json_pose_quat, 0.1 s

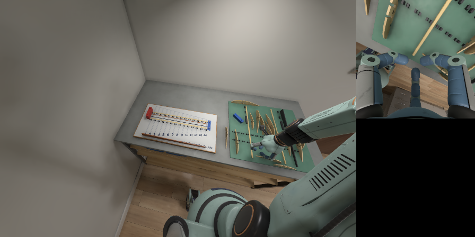R 334 -174 81, 0 8 -100, 0 -100 -8, 23, tips 0 -24 133, 16 9 133, -15 9 133. Base. Camera 37 224 737, 53 11 -84, 20 -98 0
{"arm": {"position": [0.334, -0.174, 0.081], "rotation": [0.039, -0.999, -0.001, 0.001], "gripper": 0.023, "thumb": [0.000, -0.024, 0.133], "index": [0.016, 0.009, 0.133], "middle": [-0.015, 0.009, 0.133]}, "base": [0.000, 0.000, 0.000]}

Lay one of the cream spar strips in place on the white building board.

{"arm": {"position": [0.335, -0.177, 0.062], "rotation": [0.035, -0.999, 0.005, -0.002], "gripper": 0.017, "thumb": [0.000, -0.019, 0.131], "index": [0.011, 0.006, 0.130], "middle": [-0.011, 0.007, 0.130]}}
